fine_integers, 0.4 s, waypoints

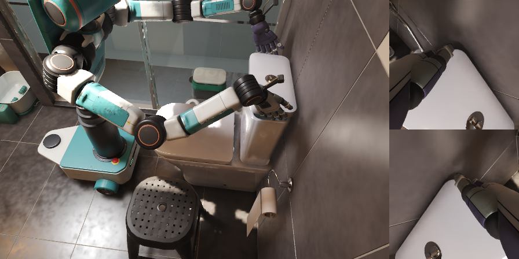R 800 -80 858, 27 93 -25, 49 -36 -79, 26, tips 55 104 74, 26 139 93, 4 149 98, -18 141 93, -40 119 82. L 802 145 860, 26 -93 -27, -42 -36 83, 26, tips 56 -104 74, 27 -140 92, 5 -149 97, -17 -141 93, -40 -120 82. Camera 594 -781 1508, -7 60 -79, 99 12 1
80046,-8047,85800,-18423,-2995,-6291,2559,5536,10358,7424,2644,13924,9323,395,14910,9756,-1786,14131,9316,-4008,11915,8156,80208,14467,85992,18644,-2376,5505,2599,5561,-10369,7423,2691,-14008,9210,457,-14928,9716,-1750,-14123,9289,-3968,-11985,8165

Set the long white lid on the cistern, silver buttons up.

79809,-6302,85895,-17818,-3043,-6288,1055,5517,10369,7433,2543,13523,9771,537,13626,11014,-1772,13932,9565,-3805,11213,8958,80094,12842,86198,18056,-2434,5544,1089,5571,-10364,7425,2600,-13135,10182,456,-14430,10211,-1728,-13854,9489,-3724,-10907,9238
